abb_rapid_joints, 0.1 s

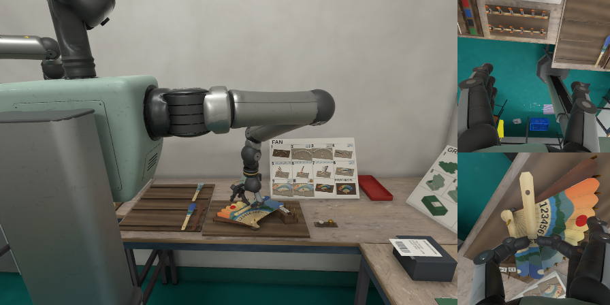R joints 86 73 -114 117 -62 -13 85, 393 -367 74, 3 3 -100, 69 73 5, 9, tips 0 -15 129, 23 89 139, 0 11 131, -23 89 139. L joints 161 55 -143 119 -84 35 -132, 418 358 416, -1 0 -100, 0 -100 0, 126, tips 0 76 145, 23 -74 147, 0 -74 147, -23 -74 147. Torso joints 825. Base. Camera -510 -392 632, 94 11 -33, 10 -99 -5
T_ROB_R: MoveAbsJ [86.1,72.6,-114.3,117.1,-62.2,-13.3,84.5], vmax, fine, tool0;
T_ROB_R: g_MoveTo 8.8;
T_ROB_R: Set_thumb [0.0,-15.3,129.4];
T_ROB_R: Set_index [23.0,88.9,139.1];
T_ROB_R: Set_middle [0.0,11.2,130.7];
T_ROB_R: Set_ring [-23.0,89.0,139.2];
T_ROB_L: MoveAbsJ [160.7,55.0,-143.2,119.3,-83.5,35.1,-131.7], vmax, fine, tool0;
T_ROB_L: g_MoveTo 126.1;
T_ROB_L: Set_thumb [0.0,75.7,144.9];
T_ROB_L: Set_index [23.0,-74.1,146.5];
T_ROB_L: Set_middle [0.0,-74.1,146.5];
T_ROB_L: Set_ring [-23.0,-74.1,146.5];
Set_torso [824.6];
Set_base [0.0,0.0,0.0];

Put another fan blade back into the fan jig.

T_ROB_R: MoveAbsJ [85.3,78.2,-113.3,112.9,-61.3,-11.6,81.4], vmax, fine, tool0;
T_ROB_R: g_MoveTo 0.0;
T_ROB_R: Set_thumb [0.0,-13.4,128.1];
T_ROB_R: Set_index [23.0,88.5,139.3];
T_ROB_R: Set_middle [0.0,7.1,128.8];
T_ROB_R: Set_ring [-23.0,89.0,139.3];
T_ROB_L: MoveAbsJ [160.6,54.9,-143.2,119.2,-83.5,35.0,-131.7], vmax, fine, tool0;
Set_base [0.1,0.0,0.0];
